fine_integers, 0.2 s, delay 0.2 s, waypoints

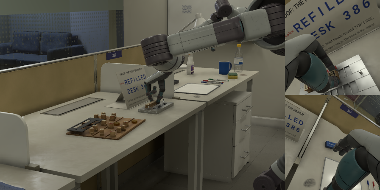R 647 -249 288, 0 0 -100, 100 0 0, 119, tips 21 -14 152, 30 130 154, 6 130 155. L 727 99 40, -2 0 -100, -97 -25 2, 4, tips 21 -41 153, 24 -75 155, 9 -55 79. Base. Camera -602 2032 555, 58 -79 -20, -81 -59 0
64746,-24854,28760,-22217,-22201,3,11900,2127,-1356,15191,2996,12959,15360,573,13028,15451,72667,9923,3998,24754,-19195,-290,381,2130,-4117,15321,2371,-7529,15473,893,-5547,7885,0,0,0

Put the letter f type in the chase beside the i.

64736,-24852,28775,-22221,-22197,1,11900,2124,-1353,15192,2996,12954,15362,572,13023,15453,72643,9975,3933,24754,-19193,-291,650,2201,-3931,15340,2361,-7695,15493,892,-5554,7883,1,6,-1
